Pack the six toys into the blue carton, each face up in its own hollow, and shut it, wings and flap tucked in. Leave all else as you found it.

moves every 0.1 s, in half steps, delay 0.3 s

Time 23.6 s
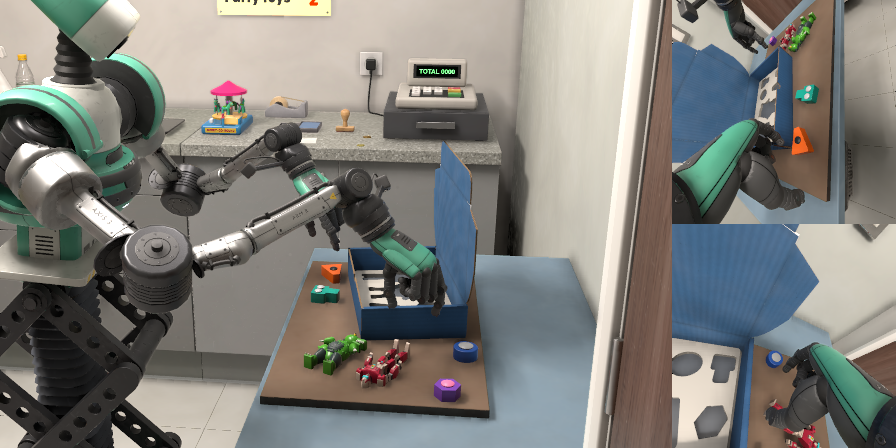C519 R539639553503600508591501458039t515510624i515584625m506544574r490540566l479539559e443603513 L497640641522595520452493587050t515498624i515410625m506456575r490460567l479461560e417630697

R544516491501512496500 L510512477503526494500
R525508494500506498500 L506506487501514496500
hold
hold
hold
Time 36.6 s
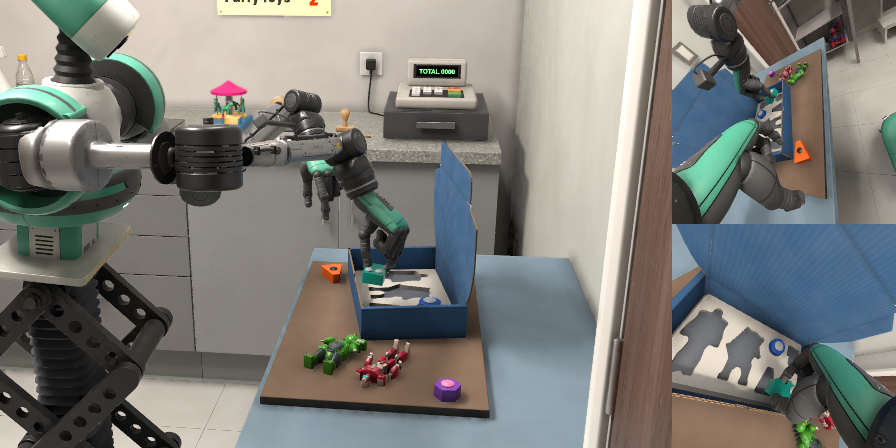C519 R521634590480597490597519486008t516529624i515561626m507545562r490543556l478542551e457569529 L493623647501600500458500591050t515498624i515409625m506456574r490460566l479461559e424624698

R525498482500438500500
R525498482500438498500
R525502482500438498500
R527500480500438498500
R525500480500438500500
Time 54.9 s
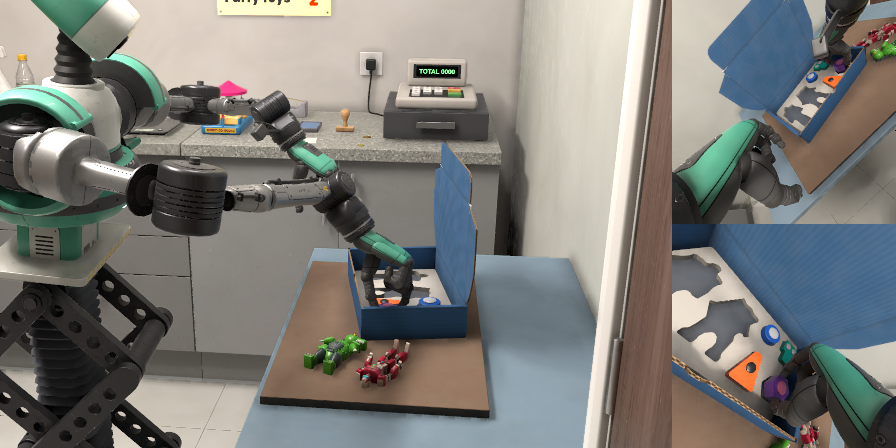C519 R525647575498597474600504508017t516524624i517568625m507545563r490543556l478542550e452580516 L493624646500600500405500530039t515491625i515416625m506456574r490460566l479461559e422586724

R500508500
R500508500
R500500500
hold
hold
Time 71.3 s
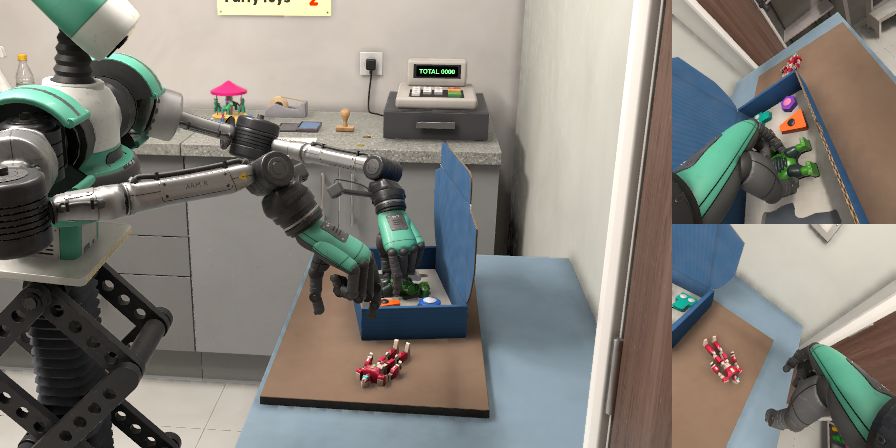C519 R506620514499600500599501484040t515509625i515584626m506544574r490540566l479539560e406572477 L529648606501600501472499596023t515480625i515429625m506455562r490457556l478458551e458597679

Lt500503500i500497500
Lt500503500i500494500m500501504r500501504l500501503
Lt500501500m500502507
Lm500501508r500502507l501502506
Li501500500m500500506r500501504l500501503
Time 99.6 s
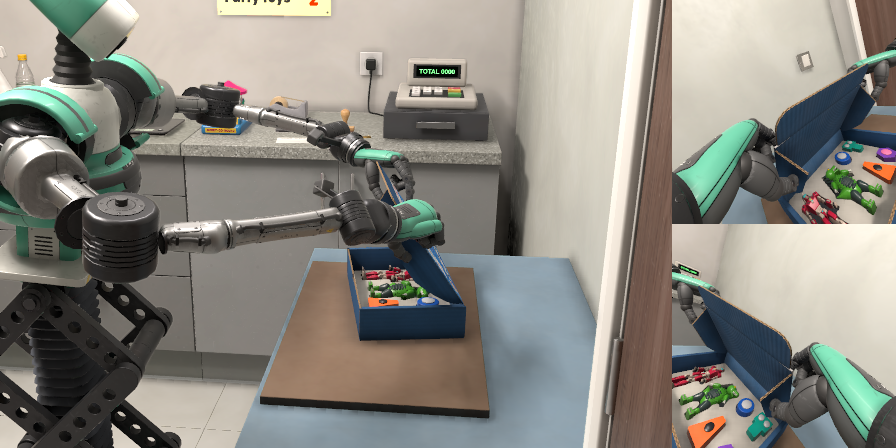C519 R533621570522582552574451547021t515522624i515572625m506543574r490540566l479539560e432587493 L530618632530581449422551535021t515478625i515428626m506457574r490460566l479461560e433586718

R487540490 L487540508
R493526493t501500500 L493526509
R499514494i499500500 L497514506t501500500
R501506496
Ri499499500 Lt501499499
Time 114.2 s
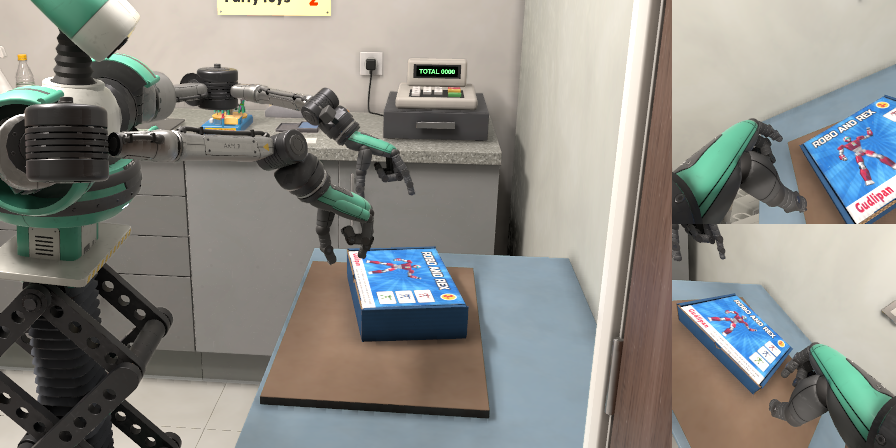C519 R507616557502600508594496534022t515521625i515573626m506544574r490540566l479539559e422554487 L527614648517595474402518502060t515504625i515401625m506457574r490460566l478461560e432575720

Rt500497500i500502500
Rt500492500i500507500
Rt500487500i500512500
Rt500484500i500516500
Rt500485500i500514500
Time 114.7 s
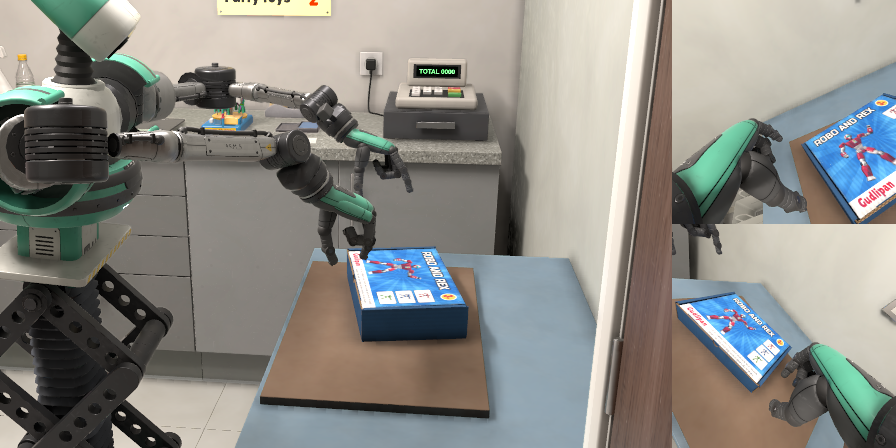C519 R507617557501600508594496534023t515521625i515573626m506544574r490540566l479539559e422554487 L527614648517595474402518503060t515504625i515401625m506457574r490460566l478461560e432575720

hold
hold
hold
Ri500501500
hold
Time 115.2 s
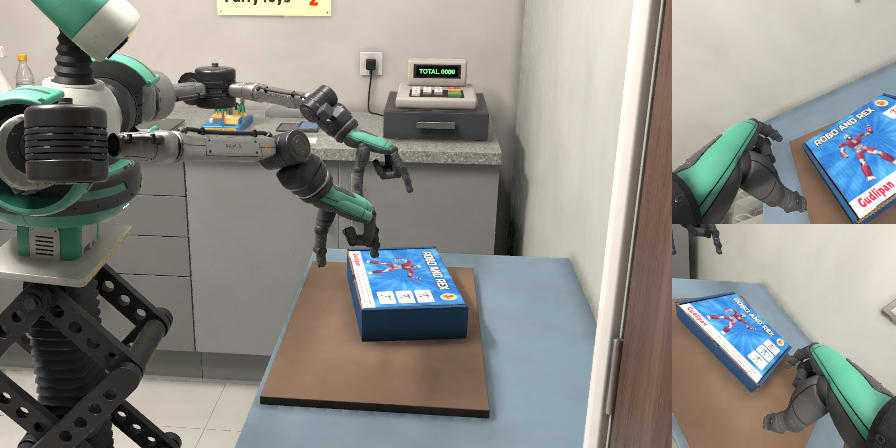C519 R507617557501600508594496534053t515500625i515593626m506544574r490540566l479539559e422554487 L527614648517595474402518503060t515504625i515401625m506457574r490460566l478461560e432575720

hold
hold
hold
hold
hold
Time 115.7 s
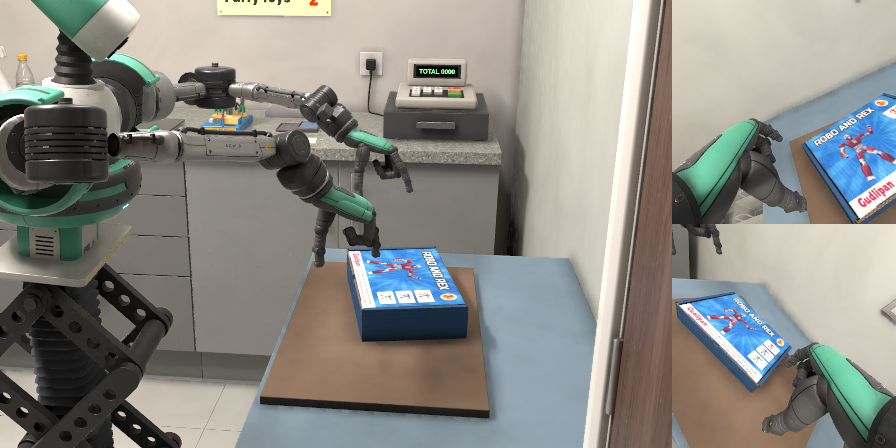C519 R507617557501600508594496534055t515499625i515595626m506544574r490540566l479539559e422554487 L527614648517595474402518503060t515504625i515401625m506457574r490460566l478461560e432575720

hold
hold
hold
hold
hold
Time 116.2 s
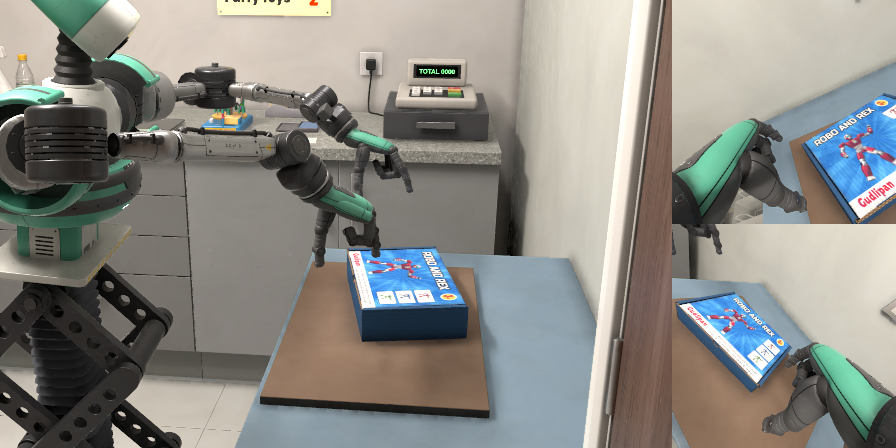C519 R507617557501600508594496534055t515499625i515595626m506544574r490540566l479539559e422554487 L527614648517595474402518503060t515504625i515401625m506457574r490460566l478461560e432575720

done
